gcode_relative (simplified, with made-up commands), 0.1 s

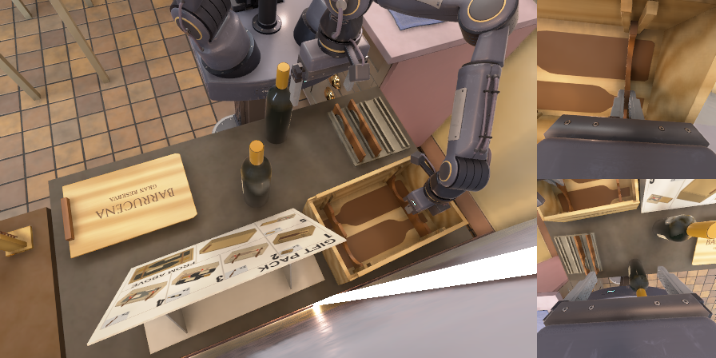R 375 -34 1124, 0 0 -100, 0 -100 0, 110. L 618 186 844, 0 0 -100, -6 100 0, 8. Base. Camera 721 -296 1625, -36 17 -92, 34 94 4

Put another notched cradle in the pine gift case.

T2 G91 G1 X0.0 Y0.0 Z1.0 A0.0 B0.0 C0.0 S21.6
